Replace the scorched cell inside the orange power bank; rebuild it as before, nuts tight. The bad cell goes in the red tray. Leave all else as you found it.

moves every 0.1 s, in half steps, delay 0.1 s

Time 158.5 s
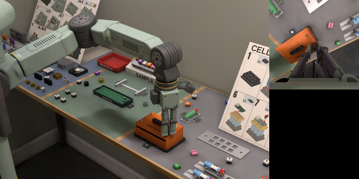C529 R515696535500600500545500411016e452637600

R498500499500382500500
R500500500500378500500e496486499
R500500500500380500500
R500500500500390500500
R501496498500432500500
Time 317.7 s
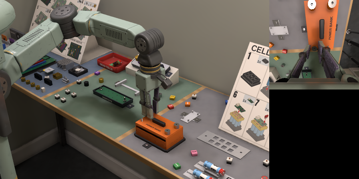C529 R504696562500600500443500418024e434636619

R499500502500382500500
R500498500500382500500e495480496
R498500499500382500500
R499500497500380500500
R500500500500382500500e497498501
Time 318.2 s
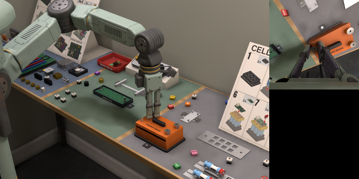C529 R504696563499600500549500413024e433629618

R500498500500384500500e499506504
R500502500500384500500e499502502
R501500498500382500500e502504501
R501500498500382500500
R500500500500388500484
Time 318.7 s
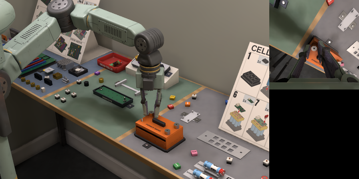C529 R504696562500600500600500504024e433630618

R498498499500428500500
R500500500500472500500
hold
hold
hold
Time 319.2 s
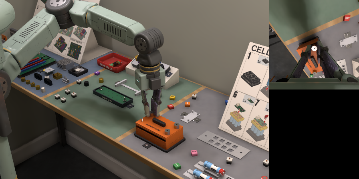C529 R504696562500600500593500536016e432627617

hold
R500500500500550500500
R500500500500600500500e504532510
R500502500500618500500
R500502500500620500500
